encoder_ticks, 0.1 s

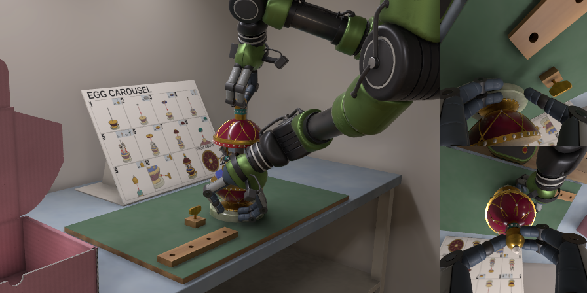R joints -36 17 91 -38 -109 -80, 516 26 255, 11 12 -99, -30 95 8, 17, tips 0 -17 127, 12 17 130, -12 17 130. L joints -31 -4 72 -64 -52 -64, 485 90 32, 39 -8 -92, 69 68 23, 30, tips 0 24 130, 12 -23 130, -12 -23 131. Torso joints 818. Base. Camera -168 923 422, 62 -75 -22, -77 -64 3
1635,2243,3078,1617,807,1133,17,0,-17,127,12,17,130,-12,17,130,1694,2001,2868,1321,1456,1315,30,0,24,130,12,-23,130,-12,-23,131,818,0,0,2048

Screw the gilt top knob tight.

1635,2247,3072,1615,806,1136,2,0,-9,123,12,9,127,-12,9,127,1690,2008,2845,1304,1453,1332,38,0,24,130,12,-23,130,-12,-37,138,817,0,0,2048
